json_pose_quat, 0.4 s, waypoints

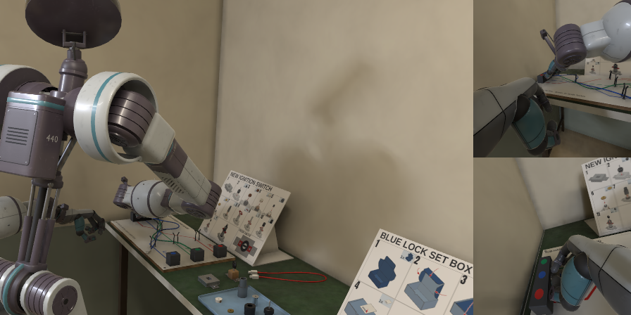R 749 219 838, 53 52 -67, 69 -73 -3, 0, tips 18 45 132, 27 72 137, 9 56 78. L 466 251 811, 27 -49 -83, -96 -10 -26, 10, tips 24 -37 134, 26 -79 135, 8 -54 93. Base. Camera -975 -980 1481, 90 41 -17, 42 -91 6
{"right": {"position": [0.749, 0.219, 0.838], "rotation": [0.160, -0.852, -0.333, -0.371], "gripper": 0.000, "thumb": [0.018, 0.045, 0.132], "index": [0.027, 0.072, 0.137], "middle": [0.009, 0.056, 0.078]}, "left": {"position": [0.466, 0.251, 0.811], "rotation": [0.086, 0.685, -0.666, 0.283], "gripper": 0.010, "thumb": [0.024, -0.037, 0.134], "index": [0.026, -0.079, 0.135], "middle": [0.008, -0.054, 0.093]}, "base": [0.000, 0.000, 0.000]}

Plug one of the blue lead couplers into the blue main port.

{"right": {"position": [0.753, 0.225, 0.836], "rotation": [0.129, -0.872, -0.314, -0.353], "thumb": [0.027, 0.062, 0.124], "index": [0.031, 0.052, 0.125]}, "left": {"position": [0.466, 0.251, 0.810], "thumb": [0.024, -0.038, 0.133], "index": [0.026, -0.080, 0.135], "middle": [0.009, -0.055, 0.092]}}
